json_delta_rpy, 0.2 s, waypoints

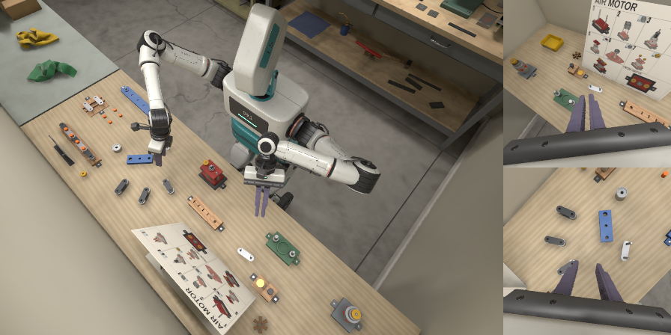R 474 -197 127, 17 -13 -98, -84 -54 -8, 42. L 410 287 223, 47 33 -82, 57 -82 0, 9. Base. Camera 700 456 1151, -38 -29 -88, -65 76 3

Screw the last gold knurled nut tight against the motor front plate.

{"right": {"position": {"x": 34.3, "y": -39.2, "z": -4.3}, "rotation": {"roll": -3.4, "pitch": -3.0, "yaw": 5.9}}, "left": {"position": {"x": 0.1, "y": -0.3, "z": 0.3}, "grip": 0.08}}
